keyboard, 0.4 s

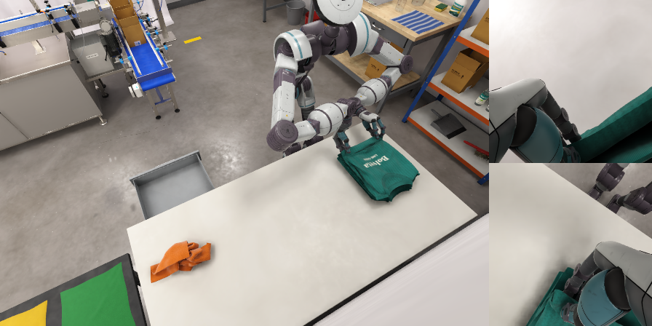R 517 1196 934, 36 54 -76, -24 84 49, 4, tips 22 48 152, 32 72 154, 6 74 154. L 715 1193 1031, 38 55 -74, -24 84 49, 3, tips 17 -37 153, 31 -60 154, 3 -61 154. Base. Camera 2094, -4 81 59, 100 5 0

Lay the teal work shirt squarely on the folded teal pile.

R> a3 f8 w4 k5 l2 x4 L> a3 f6 w6 k5 l2 x3
